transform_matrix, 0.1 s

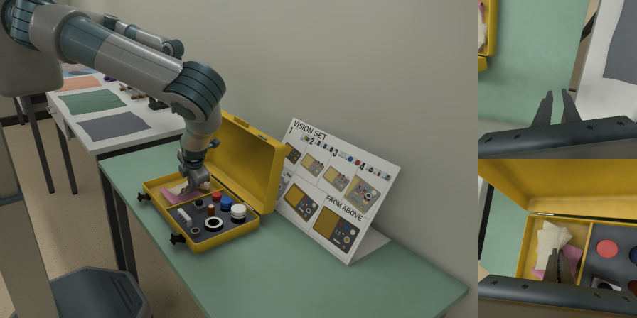R 430 -271 43, 18 46 -87, 4 -89 -46, 3. L 587 125 167, 0 0 -100, -31 95 0, 24. Base. Camera -88 -1262 743, 52 72 -47, 81 -58 1
right matrix: 0.983 0.042 0.181 0.430 -0.046 -0.888 0.457 -0.271 0.180 -0.457 -0.871 0.043; gripper: 0.003
left matrix: -0.951 -0.309 -0.004 0.587 -0.309 0.951 -0.001 0.125 0.004 0.001 -1.000 0.167; gripper: 0.024
base: 0.000 0.000 0.000

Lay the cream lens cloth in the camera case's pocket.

right matrix: 0.982 0.046 0.181 0.432 -0.044 -0.884 0.465 -0.272 0.182 -0.465 -0.866 0.042; gripper: 0.000
left matrix: -0.951 -0.309 -0.004 0.587 -0.309 0.951 -0.002 0.125 0.004 -0.001 -1.000 0.167
